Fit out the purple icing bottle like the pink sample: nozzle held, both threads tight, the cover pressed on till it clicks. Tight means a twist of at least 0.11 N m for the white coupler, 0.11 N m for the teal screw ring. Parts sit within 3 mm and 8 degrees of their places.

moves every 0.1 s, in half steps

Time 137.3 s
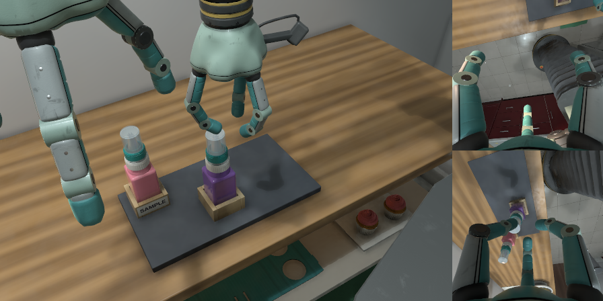C542 R497584362500600500477500403037t500471646i522513646m477513646e558532397 L470544311500600500567500574142t500582647i571459647m429459647e449503247

R489510510501480502500
R489510510500482500500
R490510509500482500500
R490510509500482500500
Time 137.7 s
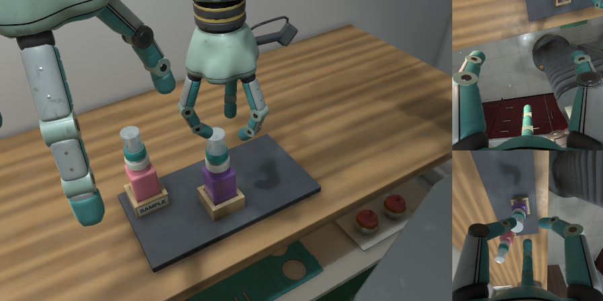C542 R495586364500600500487500401043t500470646i525515646m474515646e557533397 L470544311500600500567500574142t500582647i571459647m429459647e449503247

R490510509500482500500
R490510509500482500500
R490510509500482500500
R490510509501480502500
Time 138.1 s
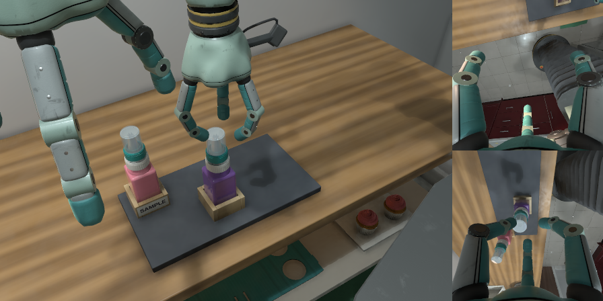C542 R493588365500600500497500400043t500470646i525515646m474515646e557533397 L470544311500600500567500574142t500582647i571459647m429459647e449503247

R491512511501480502500
R491512511501482502500
R490510509500482500500
R492508509500484500500
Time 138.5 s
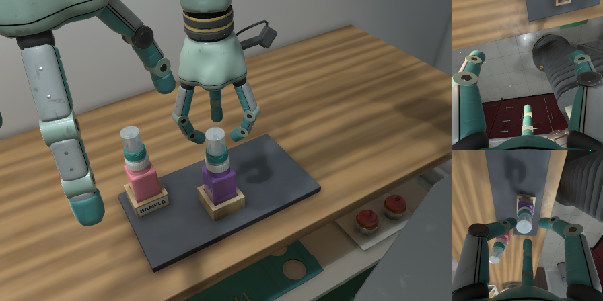C542 R492590367500600500507500400043t500470646i525515646m474515646e556534396 L470544311500600500567500574142t500582647i571459647m429459647e449503247

R494506506500488500500
R496506506500492500500
R499520503
R500534500
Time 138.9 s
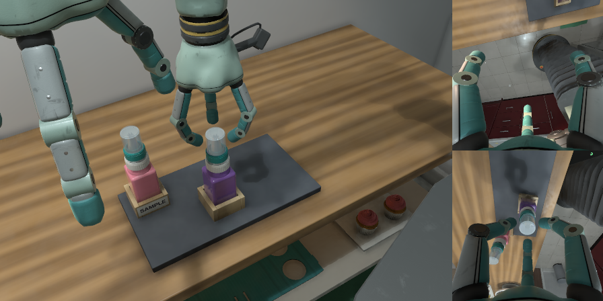C542 R491592368500600500511500401043t500470646i525515646m474515646e555534396 L470544311500600500567500574142t500582647i571459647m429459647e449503247

R502546499500498500500
R504546499
R502540499
R502530499
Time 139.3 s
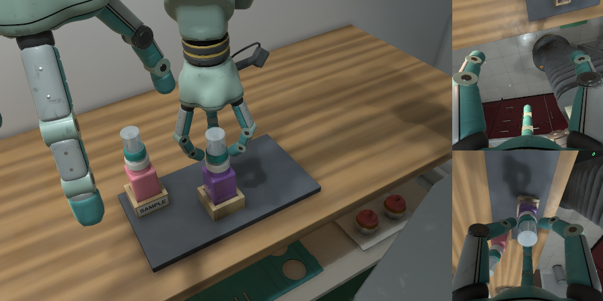C542 R491599368500600500512500401043t500470646i525515646m474515646e555539396 L470544311500600500567500574142t500582647i571459647m429459647e449503247

R502522499
R504514499t500504500i497498500m503498500
R504508499t500511500i491495500m509495500
Rt500505499i494496498m507496498
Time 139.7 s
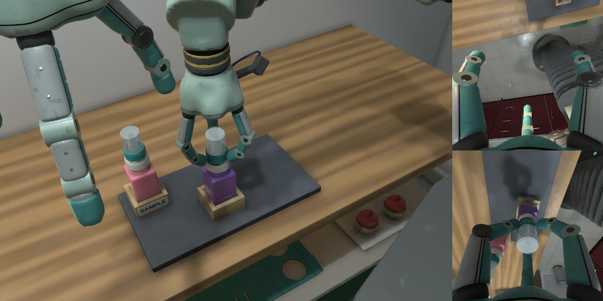C542 R490602368500600500512500401037t500474646i523513646m477513647e555541396 L470544311500600500567500574142t500582647i571459647m429459647e449503247

Rt500501500i499499500m502499500
Rt500504499i496497499m504498499
Rt500513495i486491494m513492494
Rt500521491i476486487m523487487
Rt500522489i474485484m525485485
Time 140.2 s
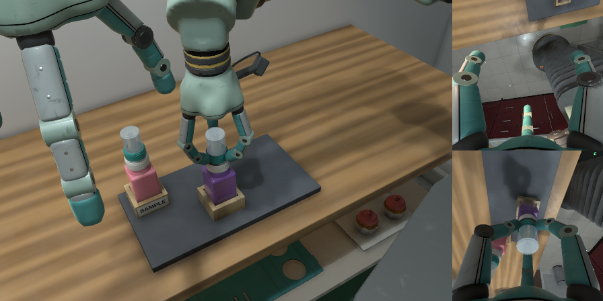C542 R491603368500600500512500401030t500477646i520512646m481511646e555542396 L470544311500600500567500574142t500582647i571459647m429459647e449503247

Ri474485484
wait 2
R502496499501510502500
R502496499501520502500
R502496499500528500500
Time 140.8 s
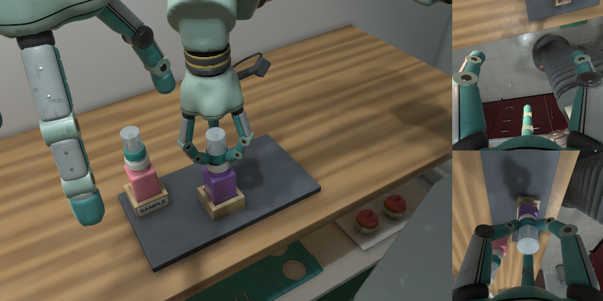C542 R490603368500600500507500400028t500478646i521510646m482512645e555542397 L470544311500600500567500574142t500582647i571459647m429459647e449503247

R502496499500532500500
R504496499500532500500i473487484m521483486
R504496499500532500500
R504496499500526500500i471489484m520481486
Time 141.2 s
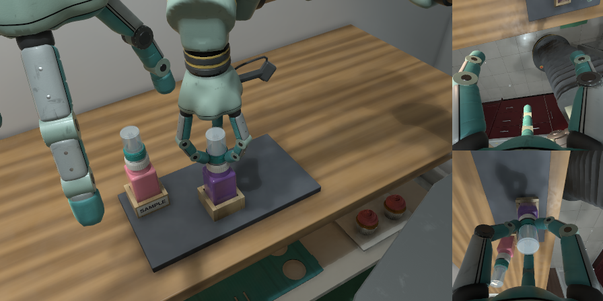C542 R490603368500600500492500400028t500478646i521509646m483513645e555543397 L470544311500600500567500574142t500582647i571459647m429459647e449503246

R504496499500520500500
R503496497500516500500
R501496497501514502500
R501496497500512500500i471491484m520480486
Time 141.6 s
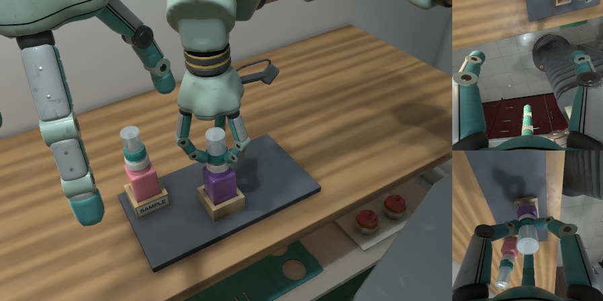C542 R491603368500600500482500402028t500478646i521508646m483513645e555543397 L470544311500600500567500574142t500582647i571459647m429459647e449503246

R502496499500512500500
R502496499498518501500i470493484m519479486
R502496499498524501500
R502496499500524500500
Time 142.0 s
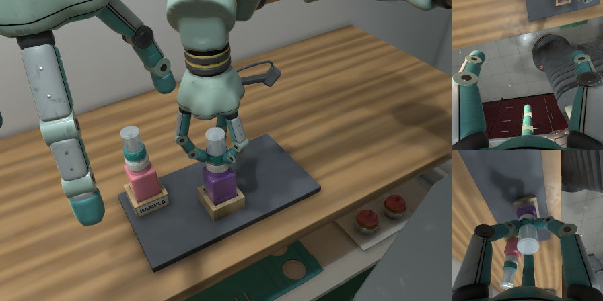C542 R491603368500600499473499404028t500478646i521508646m483513645e555544397 L470544311500600500567500574142t500582647i571459647m429459647e449503246

R502498499500496500500
Rt501520490i469494484m518478485
hold
hold
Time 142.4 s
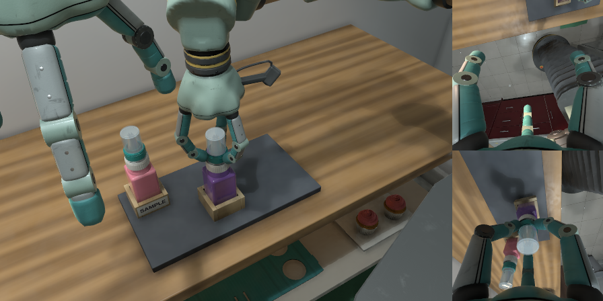C542 R491603368500600499477500403027t500478646i520509646m482512645e555544397 L470544311500600500567500574142t500582647i571459647m429459647e449503246

hold
Rt501516493i479491489m517487490
Rt500505498i492498497m505494497
Rt500499500i501500500m499500500
Rt500498500i501501500m498500500
Rt500497500i502502500m497501500
Rt500496500i502502500m496501500
